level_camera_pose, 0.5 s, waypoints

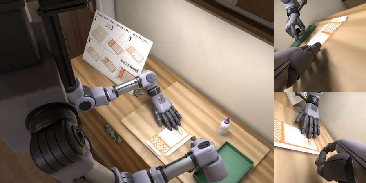R 252 1009 543, 3 97 24, -2 -24 97, 0, tips 33 78 94, 26 110 121, 5 40 64, -11 37 59, -27 36 54. L 124 1057 755, 21 97 -11, -49 20 85, 30, tips 56 -103 74, 30 -143 97, 5 -153 102, -20 -145 98, -44 -120 88. Base. Camera 1033, 0 75 66, 100 0 0
R563752386503597524498476597000t500500500i500500500m500500500r500500500l500500500 L531764439521597489451520585030t500500500i500500500m500500500r500500500l500500500 B500500500

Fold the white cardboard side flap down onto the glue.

R563757386503597524498476597000i500501499l500500501 L530766439519598492451517585014i499506506m499506507r500501500l500501500
